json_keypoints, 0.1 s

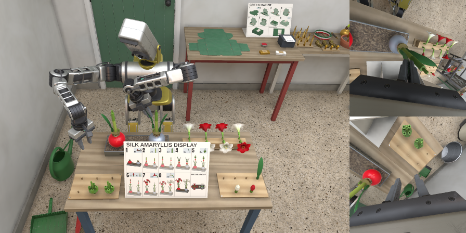R 495 -289 259, 0 0 -100, 80 -61 0, 36. L 307 13 269, 1 43 -90, 2 90 43, 4. Base. Camera 1371 68 1254, -73 5 -68, 5 100 3
{"right": {"points": [494.4, -288.7, 378.9, 472.4, -271.6, 258.8, 517.3, -305.7, 259.0]}, "left": {"points": [305.1, -39.5, 377.0, 307.1, 23.5, 274.2, 306.7, 1.7, 263.6]}, "base": [0.0, 0.0, 0.000]}

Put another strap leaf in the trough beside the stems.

{"right": {"points": [494.5, -288.9, 378.7, 472.5, -271.9, 258.6, 517.3, -306.0, 258.8]}, "left": {"points": [305.1, -37.3, 365.9, 306.9, 24.0, 262.3, 306.6, 5.8, 253.5]}}
